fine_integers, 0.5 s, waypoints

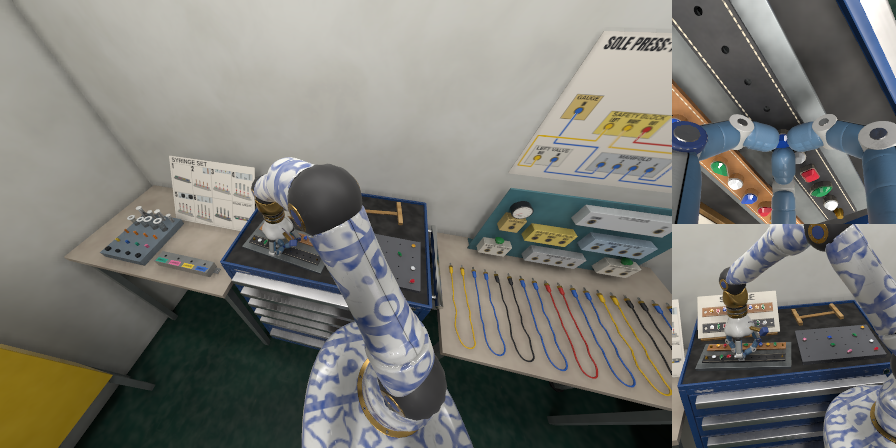R 493 236 990, 1 0 -100, 1 100 0, 8, tips 0 -13 133, 11 5 132, -10 5 133. Base. Camera 18 138 1604, 66 -11 -74, -17 -99 0
49257,23572,99015,103,31363,22,834,0,-1304,13254,1074,548,13233,-1006,539,13332,0,0,0

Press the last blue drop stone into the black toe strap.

49253,23541,97575,100,31355,27,0,0,-1018,13072,774,302,12980,-769,344,13175,8,-19,1
